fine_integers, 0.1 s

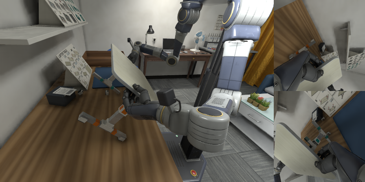R 424 -194 1018, -17 98 -6, 76 9 -64, 10, tips 16 35 124, 21 60 126, 3 59 126, -12 57 122, -28 55 109. L 453 304 1096, 17 -97 18, -77 -2 63, 8, tips 15 -37 124, 22 -58 125, 4 -61 125, -12 -60 121, -27 -57 108. Base. Camera 482 657 1298, -11 -86 -51, -99 9 5
42440,-19368,101796,-14411,-8285,-5408,964,1624,3473,12363,2144,6006,12569,323,5868,12550,-1220,5749,12179,-2784,5543,10938,45306,30379,109641,13616,-4954,8671,772,1458,-3671,12355,2194,-5788,12488,387,-6098,12528,-1247,-5951,12095,-2749,-5749,10848,0,0,0

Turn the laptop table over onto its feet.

42958,-19266,103369,-14606,-7386,-4529,0,1824,6271,11093,1961,4099,11756,471,4868,12132,-1217,5407,12088,-2769,5612,10940,46675,30407,110439,13997,-3977,7794,0,1909,-6581,10977,2065,-4449,11959,453,-4972,12041,-1208,-5560,11997,-2787,-5711,10831,0,7,3
